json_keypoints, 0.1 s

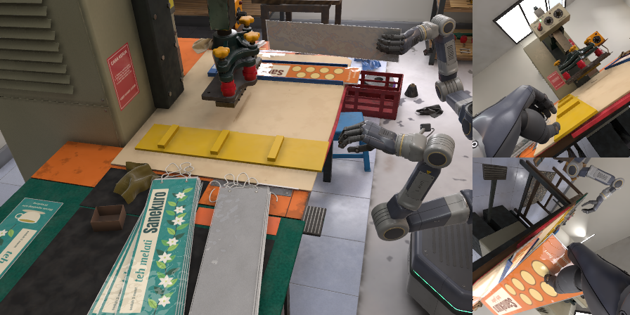R 457 -349 861, 100 -5 -4, 4 98 -21, 0, tips 16 43 124, 20 55 125, 4 53 125, -12 50 121, -28 51 109. L 502 274 833, 75 -13 -64, -64 10 -76, 17, tips 15 -31 124, 21 -63 125, 4 -63 125, -12 -64 122, -27 -65 109. Base. Camera 422 1336 1580, 29 -75 -59, -95 -30 -9
{"right": {"points": [337.8, -342.1, 866.4, 457.0, -358.4, 863.2, 457.9, -338.8, 859.0], "thumb": [15.7, 42.8, 123.9], "index": [20.4, 55.1, 125.4], "middle": [4.3, 52.7, 124.9], "ring": [-12.1, 49.8, 120.9], "little": [-27.9, 50.9, 108.9]}, "left": {"points": [411.4, 289.6, 909.9, 490.2, 276.3, 818.6, 513.5, 272.6, 846.6], "thumb": [15.1, -31.2, 124.0], "index": [20.7, -62.5, 125.3], "middle": [3.8, -63.2, 125.3], "ring": [-12.5, -63.5, 121.8], "little": [-27.2, -65.3, 109.5]}, "base": [0.0, 0.0, 0.000]}

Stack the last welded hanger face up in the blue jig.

{"right": {"points": [337.0, -349.4, 861.1, 456.5, -364.5, 861.7, 457.1, -346.7, 852.6], "thumb": [17.0, 59.8, 116.9], "index": [20.0, 44.6, 121.3], "middle": [4.6, 49.2, 123.1], "ring": [-11.7, 47.2, 119.6], "little": [-27.9, 50.8, 108.9]}, "left": {"points": [411.2, 289.7, 909.5, 490.0, 276.2, 818.1, 513.4, 272.5, 846.3], "thumb": [15.0, -31.8, 124.4], "index": [20.7, -63.2, 125.6], "ring": [-12.5, -63.6, 121.8], "little": [-27.0, -65.6, 109.6]}, "base": [-0.1, 0.0, 0.000]}
